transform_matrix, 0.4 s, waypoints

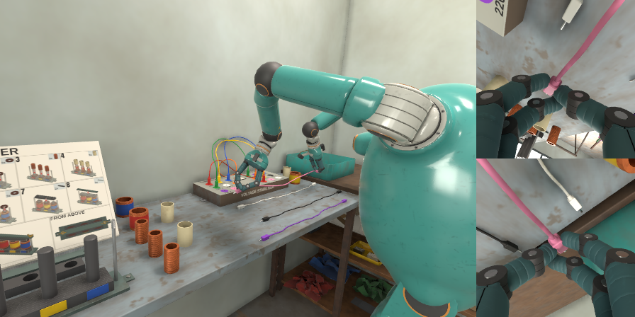R 487 -307 103, 3 -53 -85, 83 -46 31, 0, tips 0 -7 143, 12 13 147, -12 -2 143. L 507 193 101, 9 53 -84, -87 -37 -33, 0, tips 0 7 143, 12 -13 146, -12 1 142. Base. Camera -166 860 411, 71 -67 -21, -68 -73 5
right matrix: 0.552 0.833 0.028 0.487 0.715 -0.456 -0.531 -0.307 -0.429 0.313 -0.847 0.103; gripper: 0.000; thumb: 0.000 -0.007 0.143; index: 0.012 0.013 0.147; middle: -0.012 -0.002 0.143
left matrix: 0.489 -0.868 0.088 0.507 -0.760 -0.375 0.531 0.193 -0.427 -0.327 -0.843 0.101; gripper: 0.000; thumb: 0.000 0.007 0.143; index: 0.012 -0.013 0.146; middle: -0.012 0.001 0.142
base: 0.000 0.000 0.000

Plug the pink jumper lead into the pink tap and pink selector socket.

right matrix: 0.654 0.752 0.081 0.514 0.735 -0.605 -0.307 -0.292 -0.182 0.260 -0.948 0.143; thumb: 0.000 0.003 0.138; index: 0.012 -0.006 0.139; middle: -0.012 -0.005 0.141
left matrix: 0.602 -0.789 0.124 0.525 -0.779 -0.546 0.307 0.197 -0.174 -0.281 -0.944 0.141; thumb: 0.000 -0.002 0.138; index: 0.012 0.003 0.139; middle: -0.012 0.004 0.141
